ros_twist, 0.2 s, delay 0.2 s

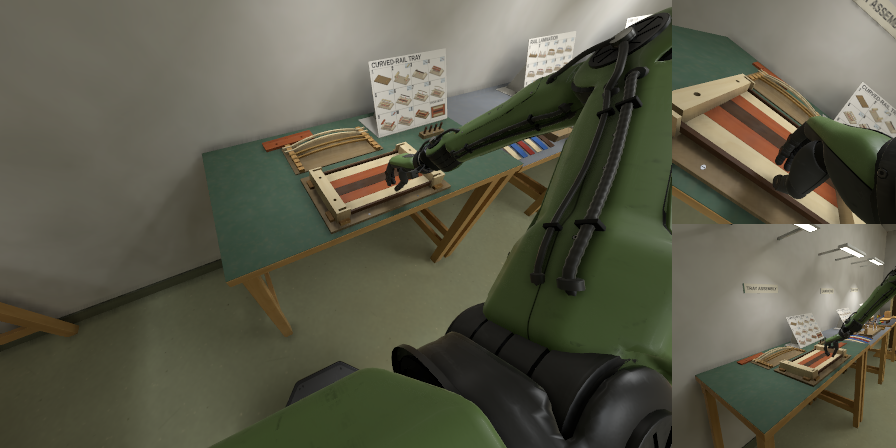R 551 -416 86, 8 -2 -100, 99 7 8, 13, tips 15 33 124, 23 61 126, 6 61 126, -10 40 66. Base. Head -23 51. Camera 120 -30 571, 57 -24 -78, -39 -92 0

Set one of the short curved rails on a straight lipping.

twist: {linear: {x: -0.008, y: 0.000, z: 0.006}, angular: {x: 0.00, y: 0.00, z: 0.00}}
gripper: {position: 0.013}
thumb: {thumb_x: 0.000, thumb_y: 0.000, thumb_z: 0.000}
index: {index_x: 0.000, index_y: 0.000, index_z: 0.000}
middle: {middle_x: 0.000, middle_y: 0.000, middle_z: 0.000}
ring: {ring_x: 0.000, ring_y: 0.000, ring_z: 0.000}
cmd_vel: {linear: {x: 0.014, y: 0.000}, angular: {z: 0.02}}
head: {pan: 0.00, tilt: 0.00}
